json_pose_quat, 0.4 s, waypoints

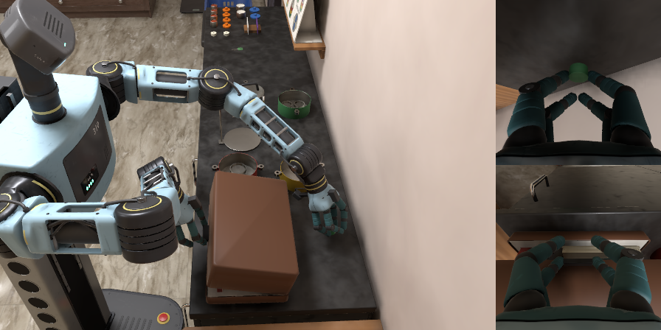R 339 19 86, 34 6 -94, -18 98 -1, 36, tips 19 -26 131, 19 26 131, -19 29 132, -19 -31 132. L 700 124 46, 48 -24 -85, 45 89 0, 22, tips 18 19 131, 19 -19 131, -19 -9 128, -19 7 128. Base. Camera 577 -706 1013, -11 73 -68, 99 15 0
{"right": {"position": [0.339, 0.019, 0.086], "rotation": [0.175, -0.088, 0.981, 0.013], "gripper": 0.036, "thumb": [0.019, -0.026, 0.131], "index": [0.019, 0.026, 0.131], "middle": [-0.019, 0.029, 0.132], "ring": [-0.019, -0.031, 0.132]}, "left": {"position": [0.700, 0.124, 0.046], "rotation": [0.270, 0.223, 0.934, -0.064], "gripper": 0.022, "thumb": [0.018, 0.019, 0.131], "index": [0.019, -0.019, 0.131], "middle": [-0.019, -0.009, 0.128], "ring": [-0.019, 0.007, 0.128]}, "base": [0.000, 0.000, 0.000]}

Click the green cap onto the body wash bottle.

{"right": {"position": [0.335, 0.020, 0.088], "rotation": [0.175, -0.089, 0.981, 0.013], "middle": [-0.019, -0.012, 0.114], "ring": [-0.019, 0.011, 0.114]}, "left": {"position": [0.673, 0.210, 0.108], "rotation": [0.269, 0.199, 0.941, -0.056], "gripper": 0.006, "thumb": [0.018, 0.008, 0.127], "index": [0.019, -0.002, 0.125], "middle": [-0.019, -0.005, 0.126], "ring": [-0.019, 0.003, 0.126]}}
